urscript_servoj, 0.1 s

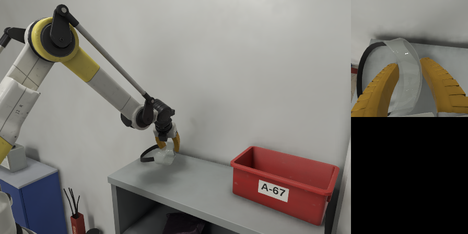R joints -32 38 135 20 60 143, 585 438 60, 26 51 -82, 89 -45 0, 41. Torso joints 263. Camera 380 -557 493, 22 94 -27, 97 -23 -1
servoj([-0.5602, 0.6600, 2.3562, 0.3467, 1.0526, 2.5045])
rq_move(160)
set_torso([0.263])

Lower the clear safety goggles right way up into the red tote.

servoj([-0.5523, 0.5978, 2.2704, 0.3484, 1.0544, 2.5012])
rq_move(183)
